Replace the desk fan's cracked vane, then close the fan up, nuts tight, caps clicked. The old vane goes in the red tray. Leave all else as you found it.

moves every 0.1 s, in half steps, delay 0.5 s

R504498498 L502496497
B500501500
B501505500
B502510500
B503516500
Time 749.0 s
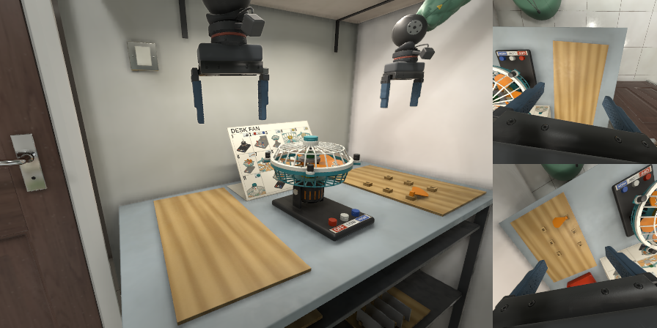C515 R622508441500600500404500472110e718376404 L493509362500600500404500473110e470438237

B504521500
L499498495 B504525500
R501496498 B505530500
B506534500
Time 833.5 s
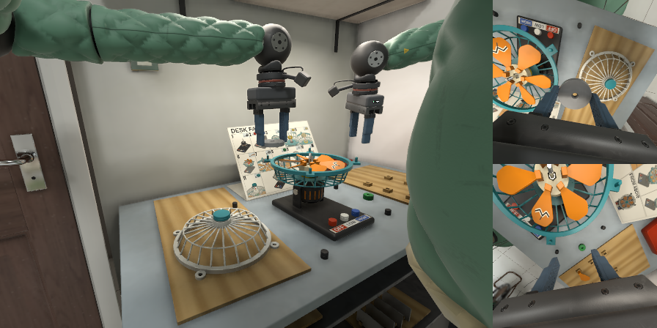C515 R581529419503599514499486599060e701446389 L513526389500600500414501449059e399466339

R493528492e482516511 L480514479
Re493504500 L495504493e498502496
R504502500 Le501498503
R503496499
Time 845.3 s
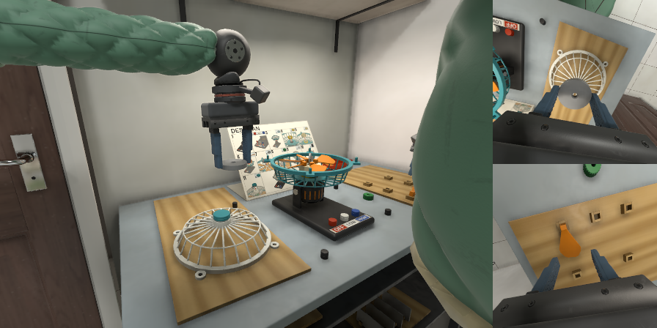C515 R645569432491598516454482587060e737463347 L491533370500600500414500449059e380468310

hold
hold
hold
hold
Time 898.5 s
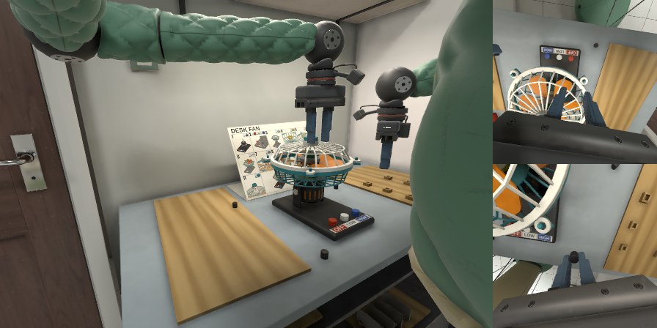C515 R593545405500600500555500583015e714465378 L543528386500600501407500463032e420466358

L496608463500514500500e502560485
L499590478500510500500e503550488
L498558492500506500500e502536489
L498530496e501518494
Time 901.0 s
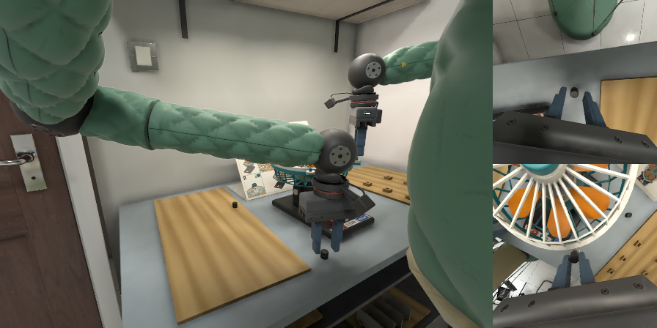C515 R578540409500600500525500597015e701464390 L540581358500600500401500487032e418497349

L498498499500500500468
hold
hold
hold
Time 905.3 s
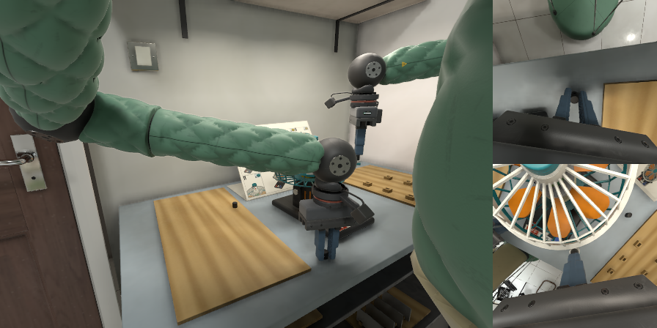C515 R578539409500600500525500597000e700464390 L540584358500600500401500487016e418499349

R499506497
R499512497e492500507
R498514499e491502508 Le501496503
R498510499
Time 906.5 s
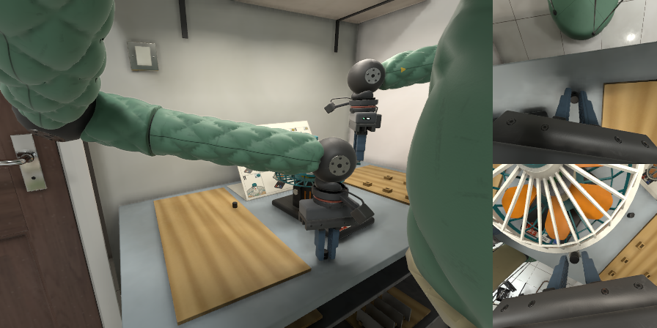C515 R578542409500600500525500597026e700464390 L540584357500600500401500487016e419499349

hold
R499496497
R499492497
hold
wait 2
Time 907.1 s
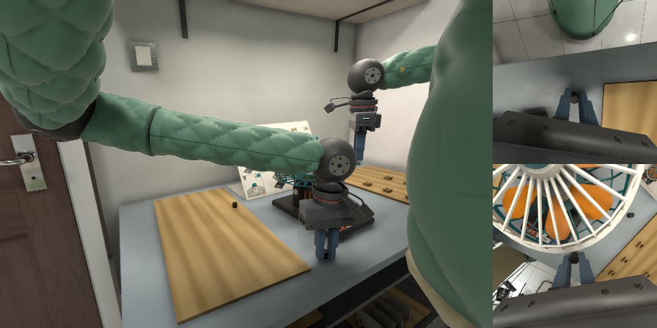C515 R578542409500600500525500597015e700464390 L540584357500600500401500487016e419499349

R499492497500500500512
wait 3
R499492497 L498492499
R498478499 L498480499
R499462513500498500500 L500458500501504498500
R504450541500496500500 L499432502500510500500e493456512
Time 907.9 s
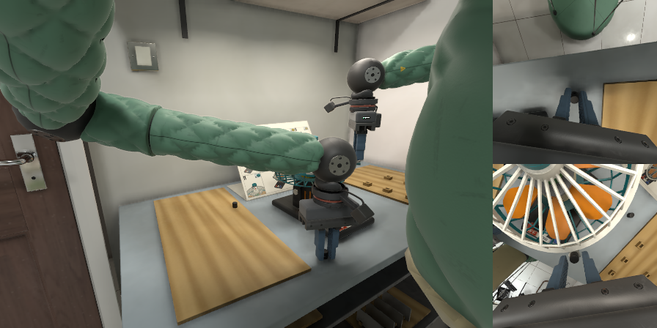C515 R578541409500600500525500597027e700464390 L540584357500600500401500487016e419499349

R510454575500490500504 L498404508500516500500e494434518
R515474606500486500500 L498386520500522500500e493418519
R517504623501482498500 L498380531498524499500e494412518
R517530623501482498500 L496382544498524499500
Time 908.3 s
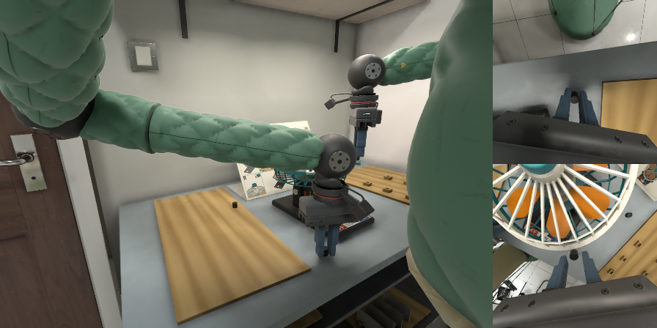C515 R578537410500600500525500597027e701463390 L540580358500600500401500488016e418496349

R514558612500482500500 L495388557500524500500
R513580598502482501500e463534525 L493396568500526500500
R511598578503482499500e460536525 L495416573500522500500
R509612556503482499500 L493442577500516500500
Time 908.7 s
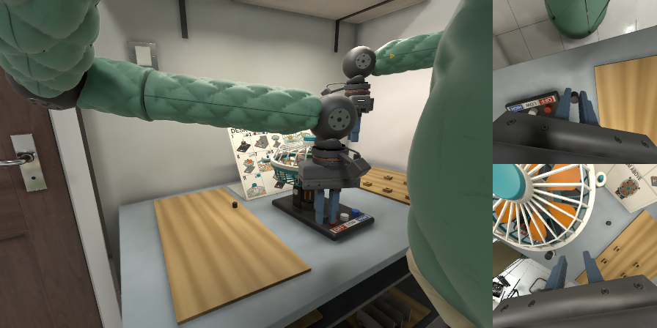C515 R581532431500600500515500599031e699460391 L539557362500600500400500502016e416480353

R504614537502482501500 L494476559500510500500
R502612520502486501500 L495504532
R499586506503490499500 L499518506
R499560497
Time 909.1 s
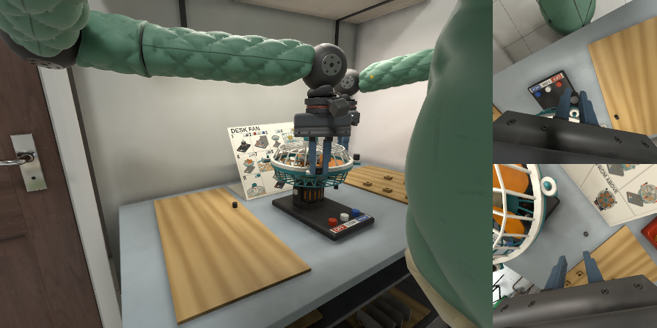C515 R584546452500600499504501600031e695464395 L538538374500600500402500519016e416467355

R499526497
R500510496500500500500
hold
hold
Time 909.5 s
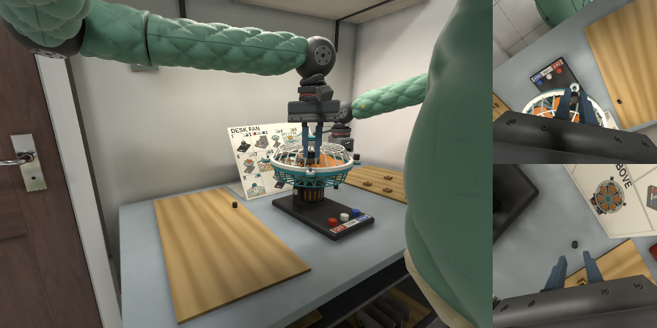C515 R585572459500600500492500600031e688475398 L538535385500600499403500525016e416463356

hold
hold
hold
R499504497 L499508497e505506503
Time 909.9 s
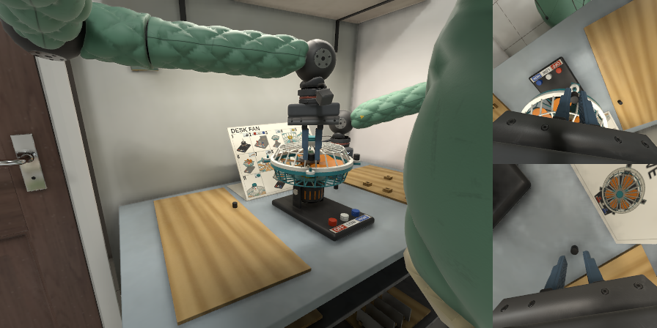C515 R585576459500600500491500600031e687477398 L538535385500600500403500524016e416464356

R499514497 L499520497e505510503
R498524499 L498522499
R497526498 L497520498
R498524496 L498518496
R499516497 L500516496
R501506498 L499510497
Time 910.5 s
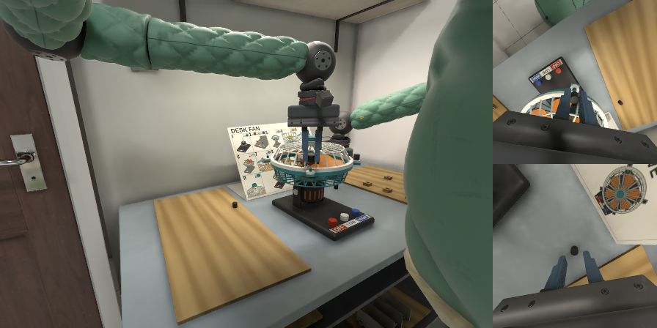C515 R585578459500600500491500600031e687478398 L538538385500600499403500524016e417464356

hold
hold
R499498497500500500469
hold
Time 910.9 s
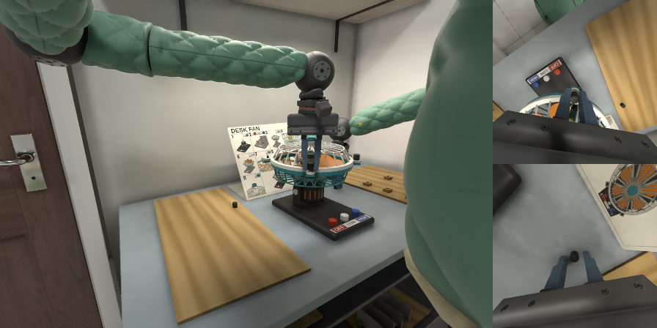C515 R584583459500600500491500600031e685480398 L538542385500600499403500524016e417467356

R498496499
hold
hold
hold
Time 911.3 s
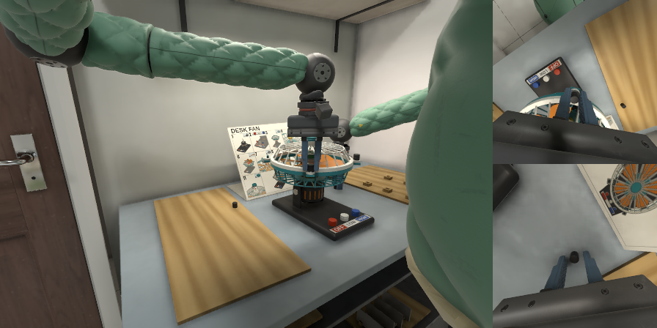C515 R585583459500600500491500600031e685481398 L538542385500600500403500524016e417467356

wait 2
R499496497 L498502496500502500511
hold
L499502497500500500500
hold
L499498497
hold
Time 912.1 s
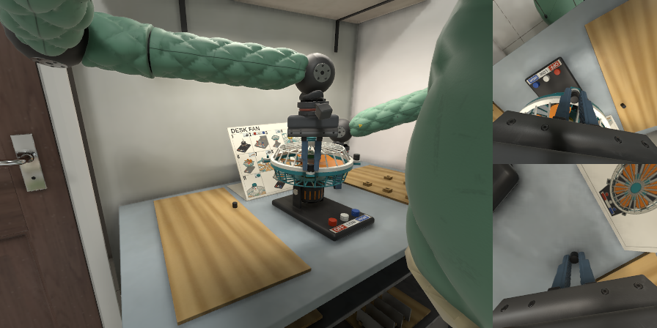C515 R585583460500600500491500600015e685481398 L538542385500600500403500524016e417467356

L498492496
L499484497
L499478497
L499476497
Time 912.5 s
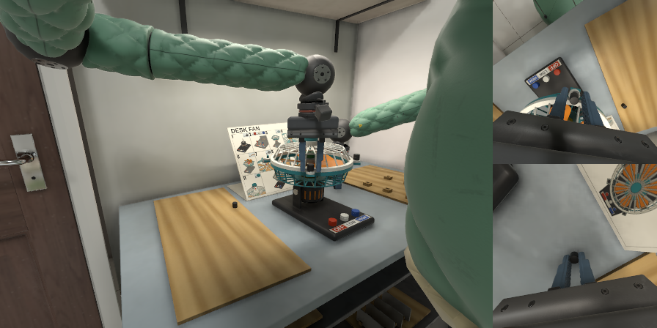C515 R585584460500600500491500600015e685481398 L538543385500600500403500525027e417467356

L499482497
hold
hold
L499498497500500500474
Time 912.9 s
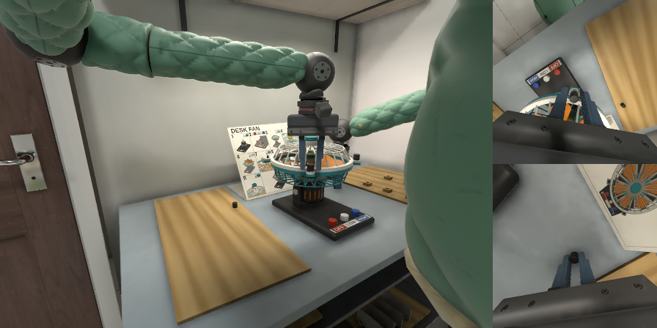C515 R585583459500600500491500600015e685481398 L538541385500600500403500525027e417466356

hold
hold
hold
hold
L498504496
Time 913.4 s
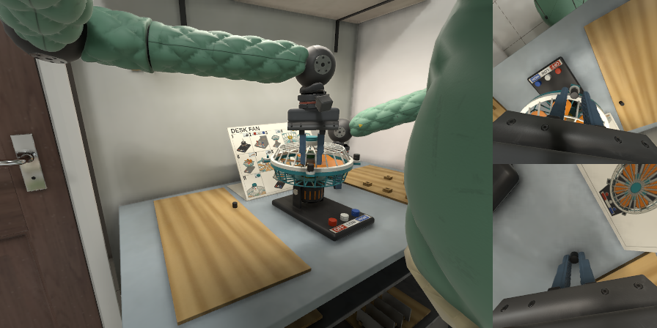C515 R585583460500600500491500600015e685481398 L538538385500600500403500525027e417465356

L498512496
L499518497
L499528497
L499536497
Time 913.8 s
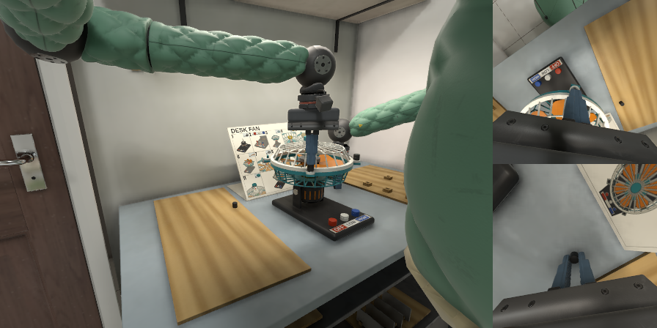C515 R585583460500600500491500600015e685481398 L538538385500600500403500525000e417465356

L498544499
hold
hold
L499532497
